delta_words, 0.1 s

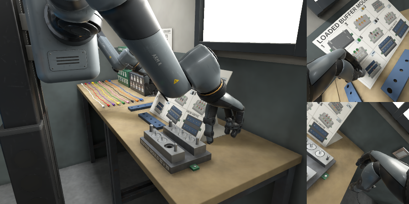R 173 261 518, 0 100 -1, 86 1 52, 60, tips 16 8 124, 27 85 124, 6 85 125, -13 40 66. L -10 289 1086, 10 99 -2, -99 10 -9, 0, tips 16 -40 123, 24 -57 125, 6 -51 123, -13 -42 57. Base. Camera 409, -1 30 95, 100 3 0

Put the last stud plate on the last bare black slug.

R right 0 tipaway 0 close 1t500500500i500500500m500500500r500500500 L right 27 near 49 cw 2t502491497i499508497m500501500r500501500 B500500500
